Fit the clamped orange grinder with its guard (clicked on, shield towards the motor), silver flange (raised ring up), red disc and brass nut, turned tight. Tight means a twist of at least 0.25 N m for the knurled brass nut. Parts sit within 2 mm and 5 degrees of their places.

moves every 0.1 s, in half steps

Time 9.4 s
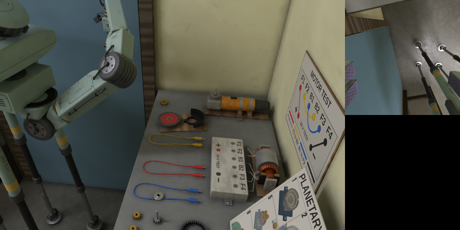C537 R441623523500600500468500405120e456605445

hold
B505502500
B517506500
B532511500
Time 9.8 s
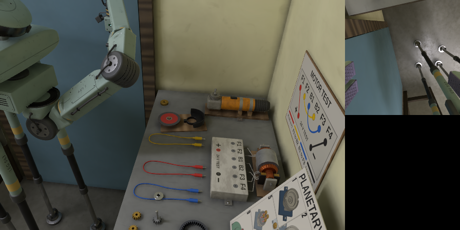C537 R445622523500600500468500405120e459605445

B544516500
B549518500
B546517501
B538513501
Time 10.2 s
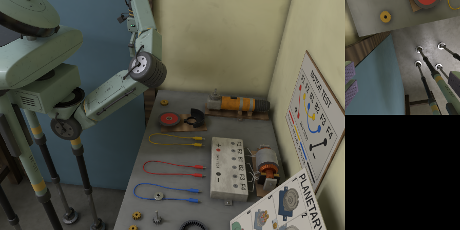C537 R467623524500600500468500405120e479605445

B523508500
hold
hold
hold
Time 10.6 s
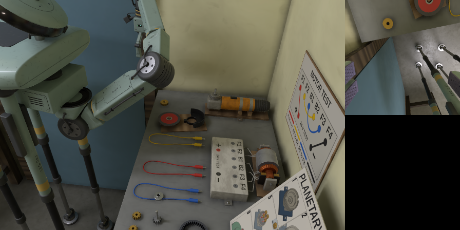C537 R470622524500600500468500405120e486605446

hold
hold
hold
hold
R517516490
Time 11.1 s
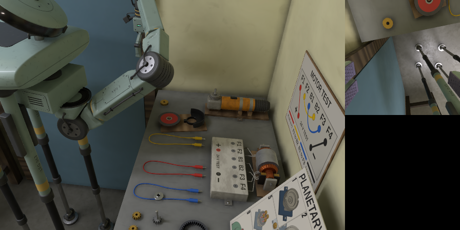C537 R470623523500600500468500405120e485605446

R536534477500498500500
R556550465500494500500
R568560461500488500500
R573564457500480500500
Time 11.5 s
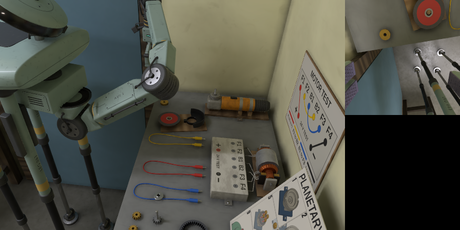C537 R481632517500600500472500404120e490613438

R571564457500474500500e512542443
R573566457500468500500e497522433
R568564459500466500500e494520441
R570566459500466498500e493524445
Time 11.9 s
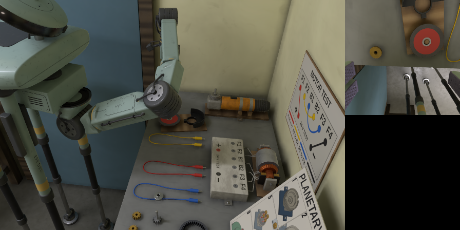C537 R496646508499600500494500400120e492621425

R571568457500468498500e495526451
R571566457500472500500e496530457
R568566459500476500500e492520459
R570568459500484498500e492520463
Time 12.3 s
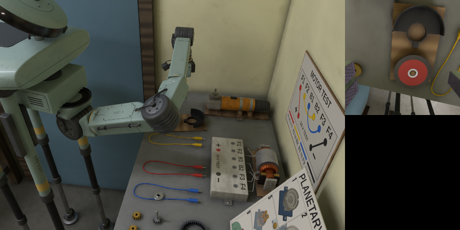C537 R511661499499600500516500401120e490627415

R562564462500492498500
R547556470
R532542483
R515522493
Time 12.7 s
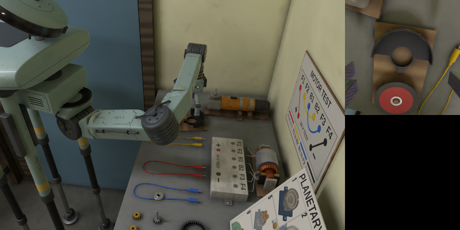C537 R522673493499600500519501402120e490633411

hold
hold
hold
hold
R500516502500510500500
